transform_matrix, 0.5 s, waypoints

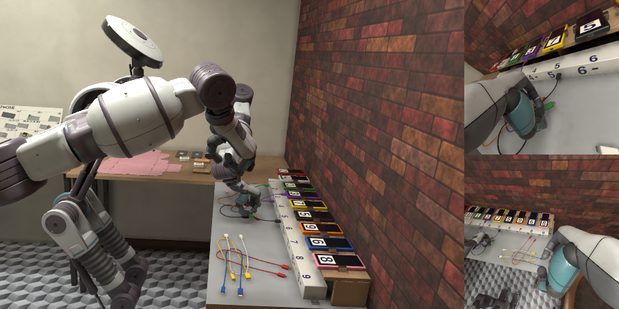R 452 -488 417, -34 50 -80, 90 -7 -42, 9, tips 24 37 133, 26 80 135, 8 54 93. L 582 14 41, 3 2 -100, -81 -59 -4, 0, tips 24 -48 134, 28 -65 136, 9 -55 81. Base. Camera 435 -1366 707, 4 96 -28, 100 -2 6
right matrix: 0.266 0.903 -0.337 0.452 0.866 -0.070 0.496 -0.488 0.424 -0.424 -0.800 0.417; gripper: 0.009; thumb: 0.024 0.037 0.133; index: 0.026 0.080 0.135; middle: 0.008 0.054 0.093
left matrix: 0.589 -0.808 0.033 0.582 -0.808 -0.588 0.016 0.014 0.006 -0.036 -0.999 0.041; gripper: 0.000; thumb: 0.024 -0.048 0.134; index: 0.028 -0.065 0.136; middle: 0.009 -0.055 0.081
base: 0.000 0.000 0.000

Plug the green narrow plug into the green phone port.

right matrix: 0.265 0.904 -0.335 0.453 0.867 -0.071 0.494 -0.488 0.423 -0.421 -0.803 0.417; index: 0.026 0.079 0.135
left matrix: 0.675 -0.738 0.020 0.592 -0.738 -0.675 0.019 0.064 -0.001 -0.028 -1.000 0.117; thumb: 0.027 -0.066 0.123; index: 0.032 -0.048 0.125; middle: 0.009 -0.056 0.078
